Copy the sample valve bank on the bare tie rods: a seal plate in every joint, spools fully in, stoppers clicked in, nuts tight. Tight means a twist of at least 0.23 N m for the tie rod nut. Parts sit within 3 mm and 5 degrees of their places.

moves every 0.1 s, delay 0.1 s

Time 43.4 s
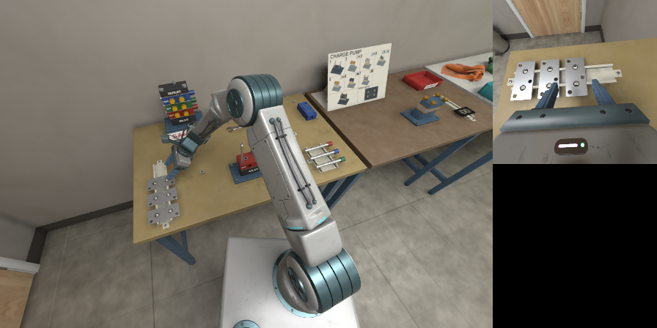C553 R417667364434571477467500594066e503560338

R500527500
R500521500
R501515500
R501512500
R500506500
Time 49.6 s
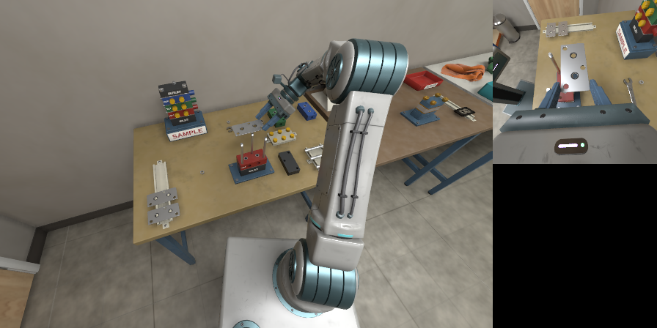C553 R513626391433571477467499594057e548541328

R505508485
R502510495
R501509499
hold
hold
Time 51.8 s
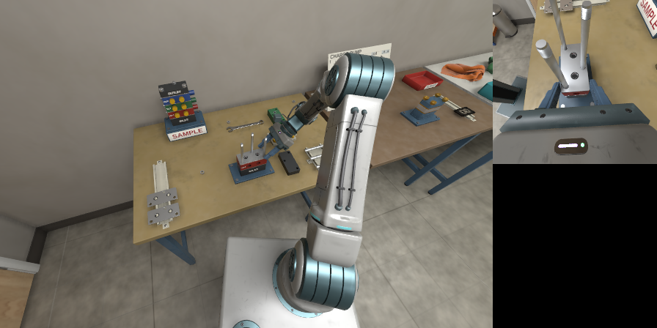C553 R516658383433571477467500595057e552551337

R500499500500500500515
hold
hold
hold
R505496501
R513487504
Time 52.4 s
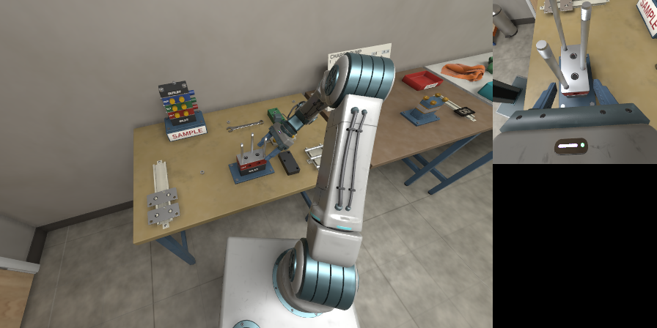C553 R516658383433571477467500595072e552551337

R520482515500505500500
R522485529500514500500
R519493543500522500510
R516502552500529500500
R512507555500532500500
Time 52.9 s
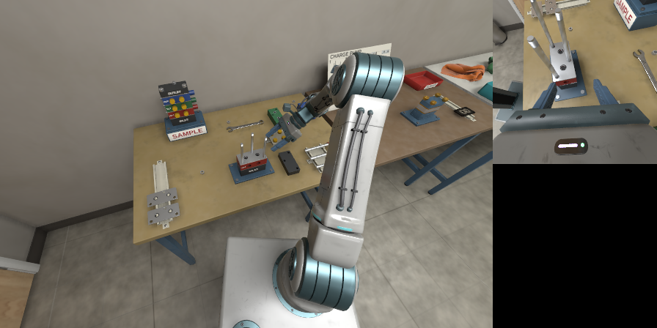C553 R525652394430571489484500599078e555550336

R512510556500534500500
R513509557500534500500
R513510557501534500500
R513509556501534500500
R514510555501534500500
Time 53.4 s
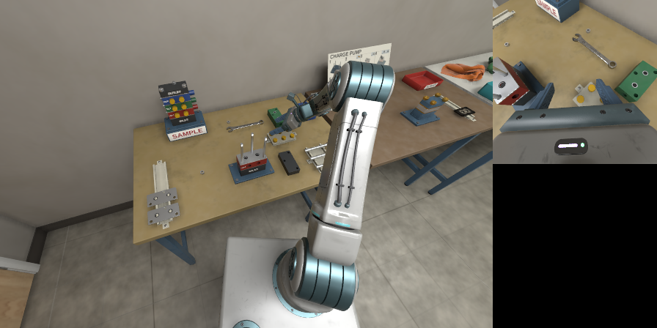C553 R532656423435571528541501591082e556556341

R516509555500534500500
R516510553500533500500
R514508549500531499500
R512507541501527499500
R509506532501521499500
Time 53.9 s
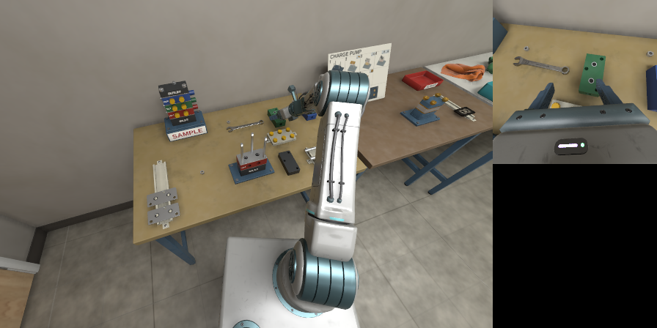C553 R539661450461571559584501554082e551564347

R507505523501515500500
R504502514500509500500
R502501506500505500500
R501500502
hold
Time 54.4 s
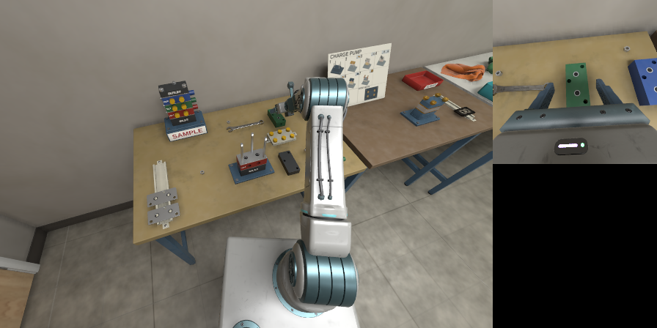C553 R543662461476571566594500533082e545569351

hold
hold
R500508500
R501518500
R501528500e515517506
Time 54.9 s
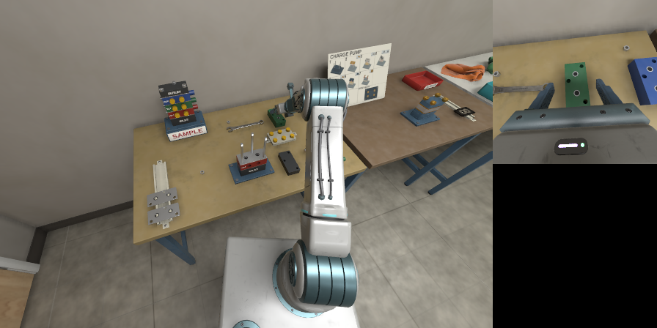C553 R543665461477571567595500533082e545570351

R501531500501500500500e517520507
R501528500e513518506
R500522500e509515505
R500515500e507511503
R501511500e504509503
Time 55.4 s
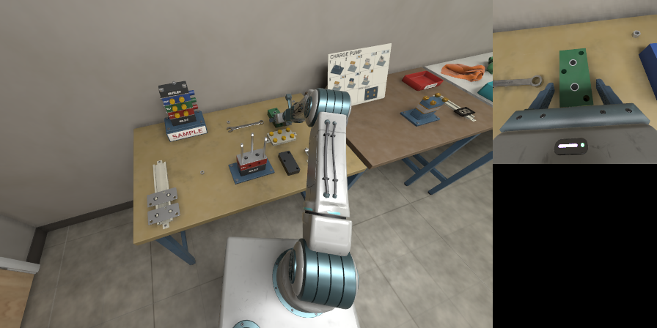C553 R543678461477570567595500532082e551579354

R500507500e503505501
hold
hold
R500499499500500500460
R500500500500500500460
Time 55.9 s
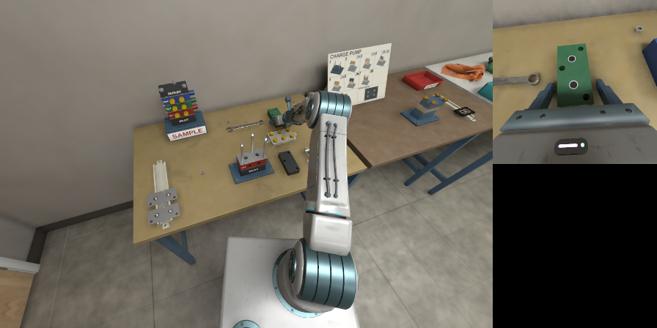C553 R543680461477570567595500533082e553581355

R500500500500500500460
R500500500500500500490
R500500500500500500490
R500500500500500500490
hold
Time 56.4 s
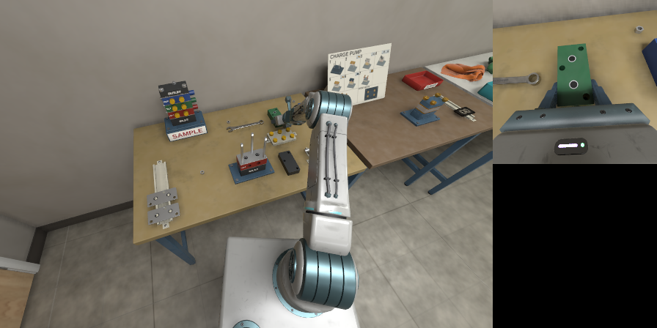C553 R543680461477570567595500533058e553581355

hold
hold
R500500500500500500500
hold
hold
R500488500
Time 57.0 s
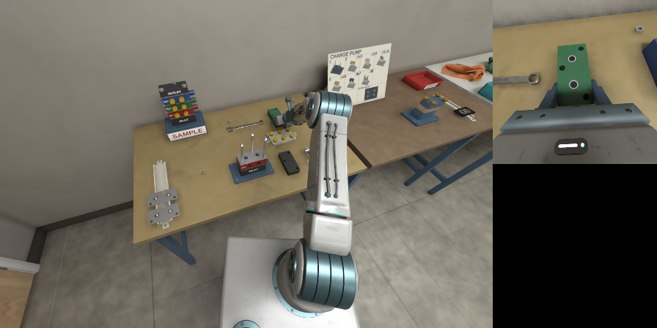C553 R543680461477570567594500533058e553581355

R499475500500501500500
R492458498501506500500
R484448495503511501500
R478448490503514501500e486459482
R476458488502516501500e470465483
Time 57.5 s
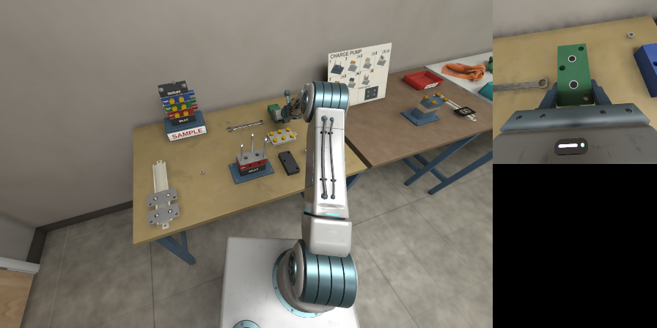C553 R541670458483572567597500525058e546570351

R472463486502517501500e446470482
R468463483502520501500
R465459481503522501500
R463459478503523500500
R463463475503522500500e440485469
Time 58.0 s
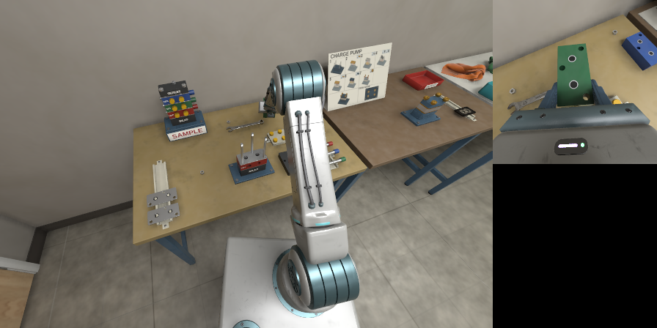C553 R526654449506572569600500491058e522555340

R463466474503522500500
R462469471502523500500
R462469469502523500500
R463471467502522500500
R465472464503522499500
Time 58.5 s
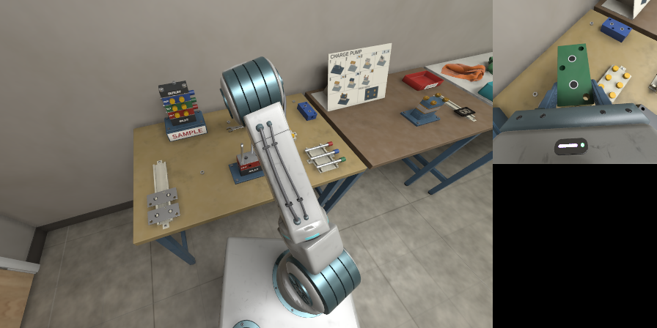C553 R507641434534572560588499452058e500549326

R466473461503522499500
R469475458502522499500
R473475456502522499500
R480477453501522499500
R487479453501521499500
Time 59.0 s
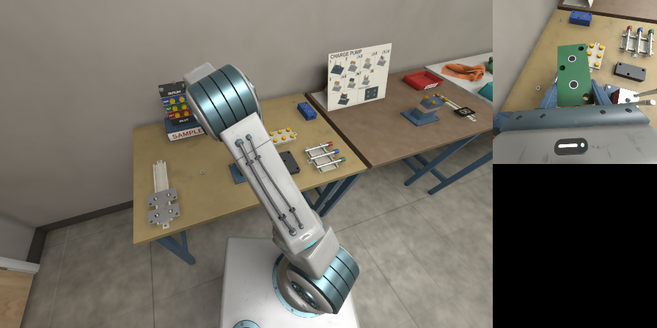C553 R491630414555572542561499421058e489548316

R497482457501518499500
R504485464501515498500
R507488474501511498500
R505491483501507498500
R503493492
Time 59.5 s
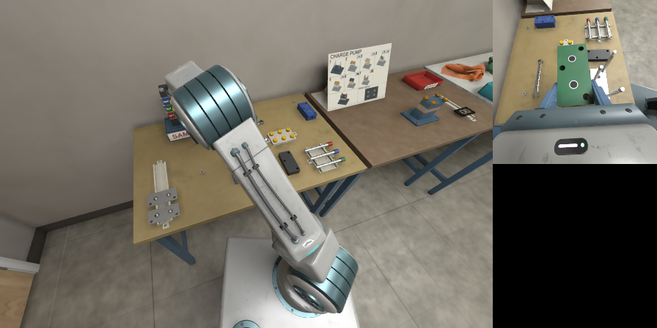C553 R489625395565572524535500406058e487544309

hold
hold
R501495500501500497500
R501495499
hold
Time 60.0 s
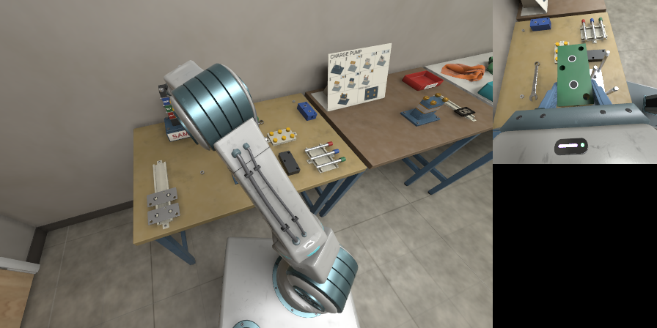C553 R490624393566571523533500406058e487543308

hold
hold
R500496499501500497500
hold
R502496495
R509496485502500498500e503490487
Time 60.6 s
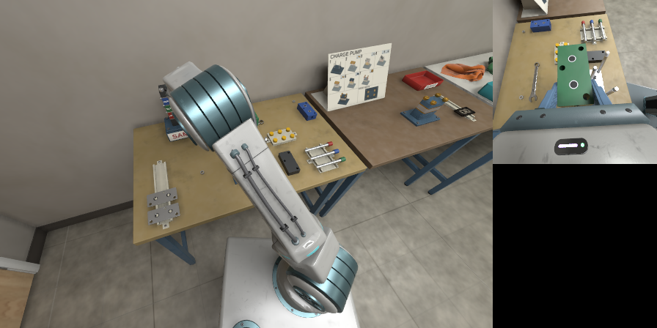C553 R490624393567571523533499406058e487544308

R518496473e507484480
R523496465502500497500e511480475
R523498465e511482477
R516502476e506490486
R507505487e500498495
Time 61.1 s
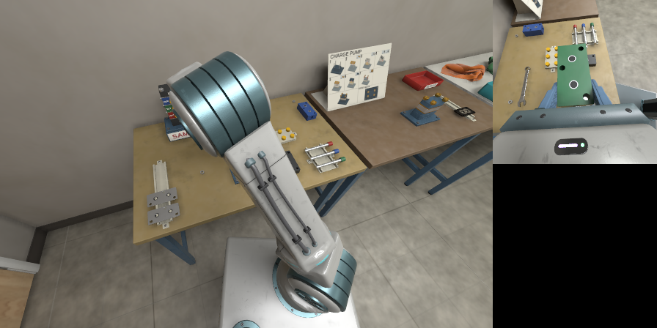C553 R499625379568570524533501406058e492536299

R501506496e495503500
R499504498e494504501
R500500499501500497500e496503501
Re497501500
R500496499
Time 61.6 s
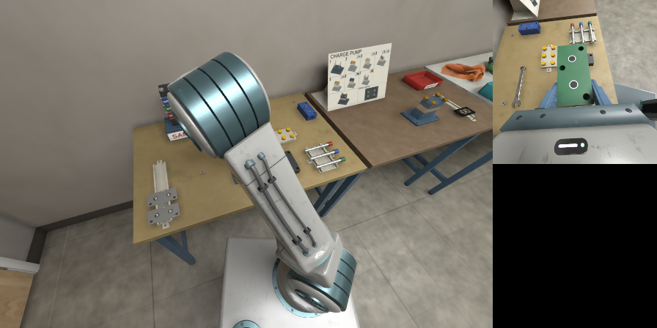C553 R500629378568569524533500406058e491536299

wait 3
R501495499
hold
hold
R500509499
R500524499
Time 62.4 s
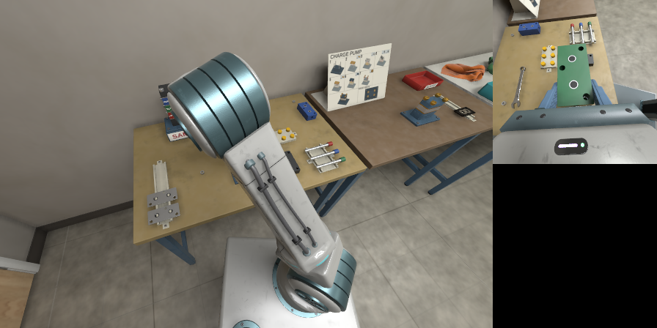C553 R501629378568569524533500406058e491536299

R500538498e481519511
R501542499e478522512
R500539499e479523512
R500534499e481521511
R500524499e486516507
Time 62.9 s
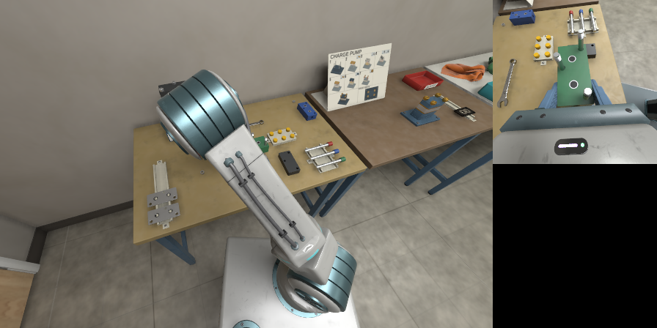C553 R501648378568569524533500406058e483544305

R500513498e490511504
R500504498e494506501
Re497502499
Re499501498
hold
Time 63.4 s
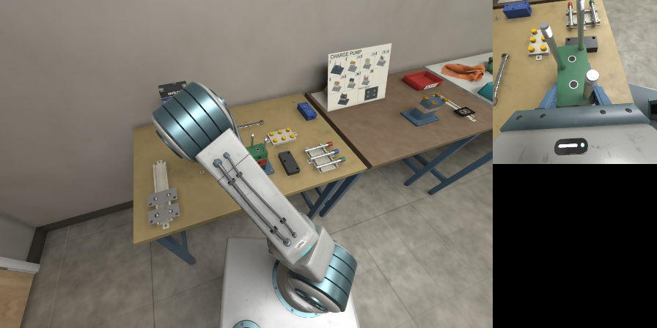C553 R501656378569568524533500406058e479550308

R501501499500500502514
Re499500499
hold
R499500500500500500500
R499498500
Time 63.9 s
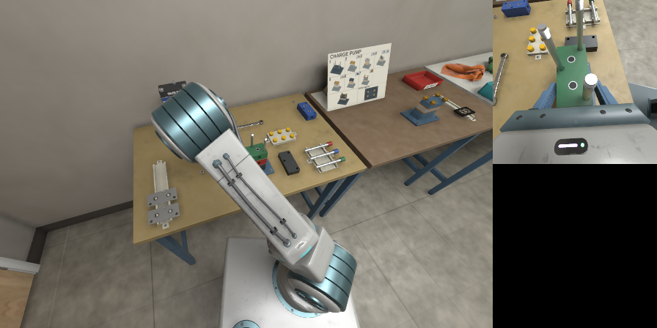C553 R501656378568569524533500406072e479549307

R492491497
R481484493500501500500
R468484486500504500500
R459490481500509500494
R454499478499518500500
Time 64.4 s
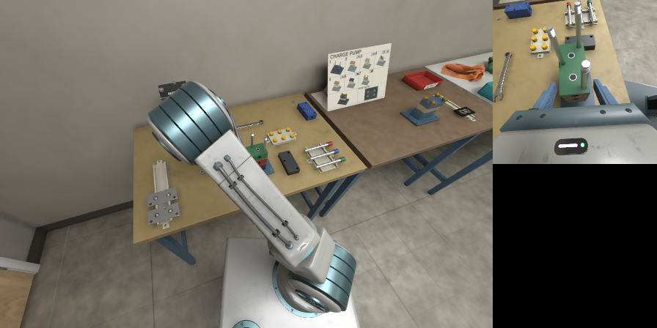C553 R495652376568569523532500405072e479548305

R455506476499527500500
R460509477499532500500
R465508479500534500500
R470507482500534500500
R473506483499534500500
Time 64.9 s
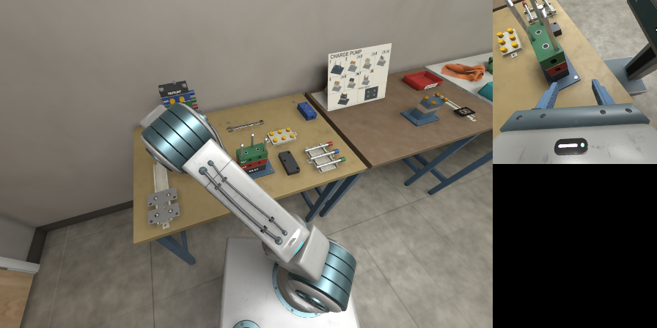C553 R472653363571569490486500401066e471561310

R475506485499534501500
R476505486500534501500e499520517
R476505487500534500500
R476504487500534500500
R477504489500534500500
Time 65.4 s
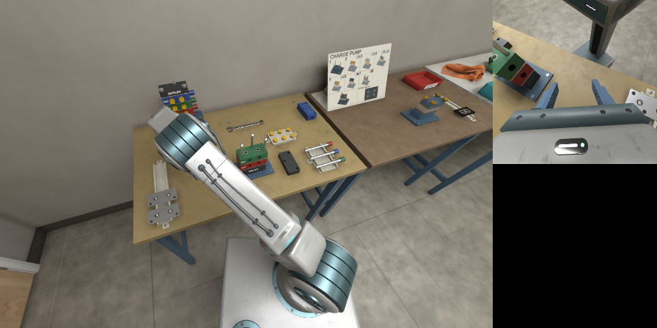C553 R458656355553570452433500426066e469572318

R478504490500534501500
R478504490500534501500
R479504491500534501500
R479503492500534500500
R479503494500535500500e507487498
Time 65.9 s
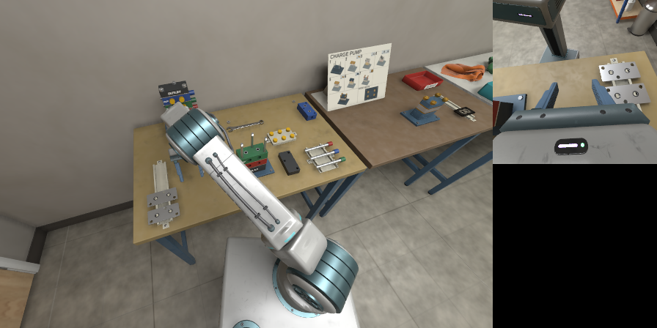C553 R447657350521570432405500470066e473572323

R479503495500534500500
R480503495500534500500
R481503496501534500500
R482503497501533500500
R482502497500533500500
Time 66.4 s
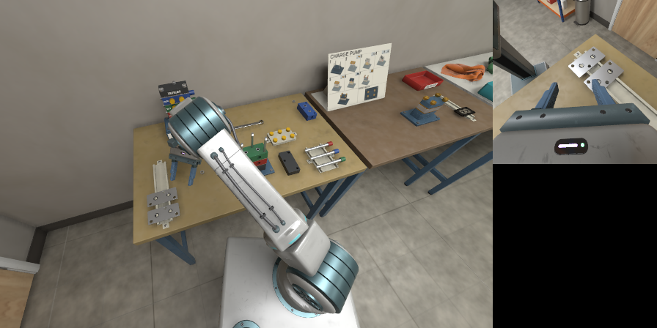C553 R436660347475570433407501536066e477564321

R482502498500533500500e504480485
R484502499501533500500e503480483
R485502500501531500500e504481483
R488502500500528500500e504484485
R491502500500523500500
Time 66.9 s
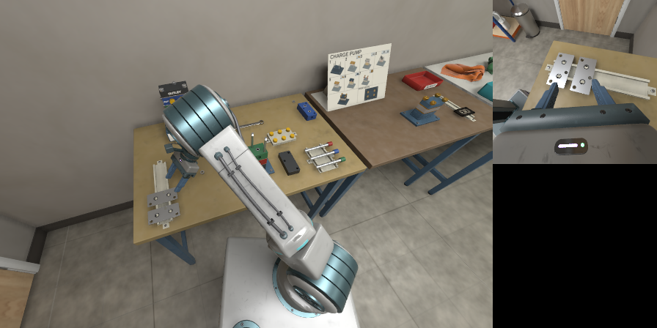C553 R427661346443571459442500581066e480554314

R493501500500517500500
R495501500501512500500
hold
R499500500500502500500
hold
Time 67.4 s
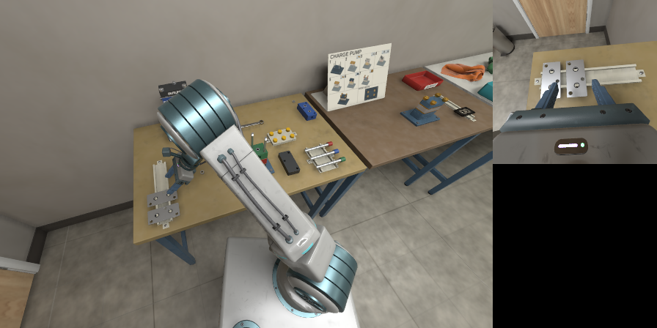C553 R423662346433571477467500594066e481550309

hold
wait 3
R499501500
hold
hold
hold
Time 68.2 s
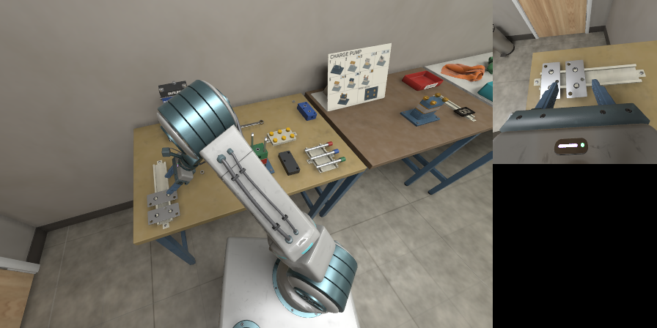C553 R423662346433571477467500594066e480550310

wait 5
R500508500
R501518500
R501527501
R501530501
R501527500e490519509
R500521500e491516506
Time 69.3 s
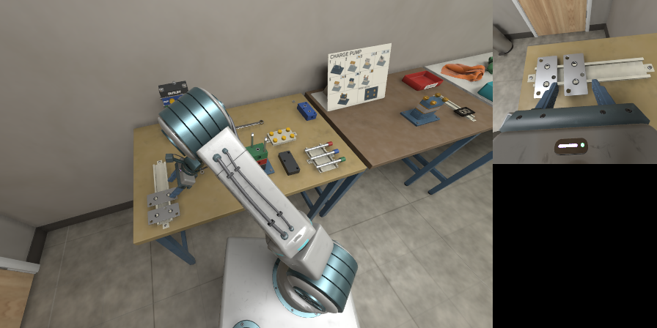C553 R423672346433571477467500594066e478556314

R500515500
R500511500
R501507500
hold
hold
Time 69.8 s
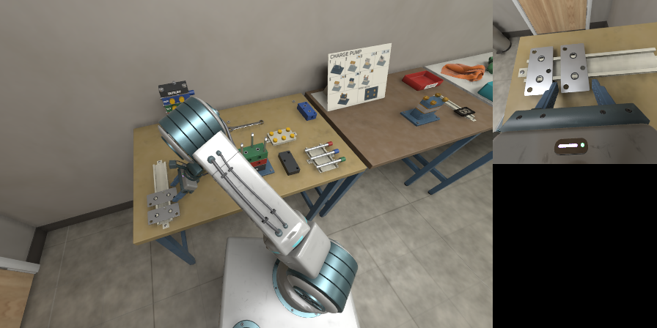C553 R423679346433571477467500594066e475562316

R500499500501500500460
R500500500501500500460
R500500500500500500460
R500500500500500500490
R500500500500500500490
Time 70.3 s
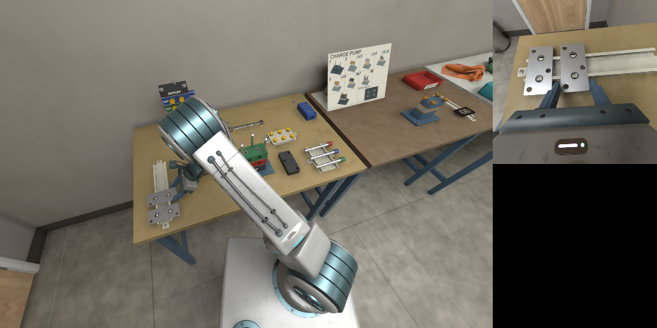C553 R423679346433571477467500594057e475562316

R500500500500500500490
hold
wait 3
R500487500
R501474502
R506464511
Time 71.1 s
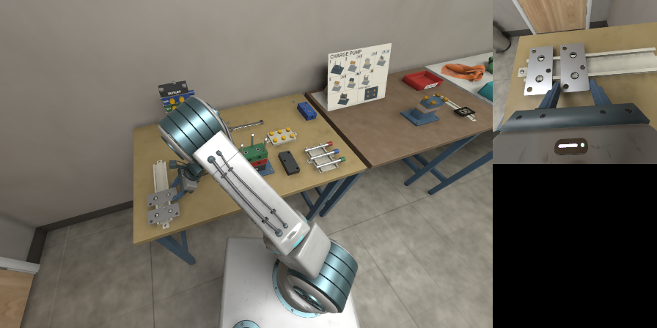C553 R423678346434571477467500594057e475560316

R512463522e514483498
R519465533e515488504
R523469538e516493510
R527472541e517496513
R529473541e517498514
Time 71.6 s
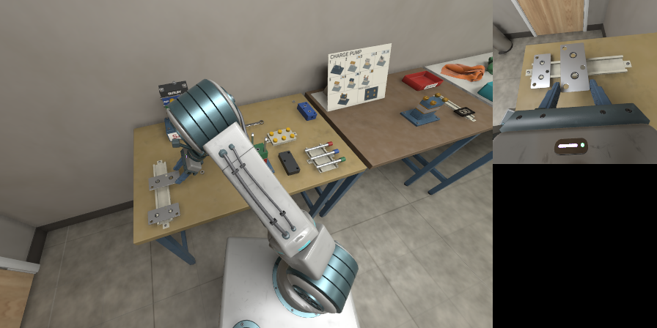C553 R430661358434571477467500594057e483552315

R531474539e517499515
R533475538500500501500e517500516
R535477537
R536478537
R538479535
